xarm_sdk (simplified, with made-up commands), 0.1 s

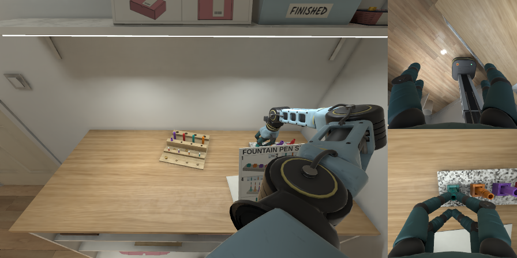R 233 -722 88, 11 -12 -99, -73 -68 0, 3, tips 19 -8 130, 19 12 130, -19 4 130, -19 -6 130. L 508 218 385, 0 0 -100, 0 -100 0, 112, tips 19 66 131, 19 -66 131, -19 -66 131, -19 66 131. Base. Head -46 41. Camera 109 -56 683, 52 -54 -66, -72 -70 0
right.set_servo_cartesian([232.7, -722.1, 88.5, 179.8, -9.4, -47.1])
right.set_gripper_position(23)
right.move_thumb(18.9, -7.6, 130.0)
right.move_index(18.6, 11.6, 130.1)
right.move_middle(-18.6, 4.3, 130.1)
right.move_ring(-18.6, -5.6, 129.9)
left.set_servo_cartesian([508.1, 217.8, 385.4, 179.8, 0.1, 0.0])
left.set_gripper_position(850)
left.move_thumb(18.6, 66.1, 131.0)
left.move_index(18.6, -66.1, 131.0)
left.move_middle(-18.6, -66.1, 131.0)
left.move_ring(-18.6, 66.1, 131.0)
base.move(0.0, 0.0, 0.0)
head.move(-45.8, 41.3)

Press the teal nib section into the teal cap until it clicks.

right.set_servo_cartesian([232.3, -721.6, 86.8, 180.0, -8.1, -47.0])
right.set_gripper_position(0)
right.move_thumb(18.4, -8.6, 130.0)
right.move_index(18.6, 12.7, 130.6)
right.move_middle(-18.6, 5.9, 130.1)
right.move_ring(-18.6, -6.1, 130.0)
left.set_servo_cartesian([509.2, 214.8, 385.9, 180.0, 0.1, 0.0])
head.move(-45.7, 41.3)
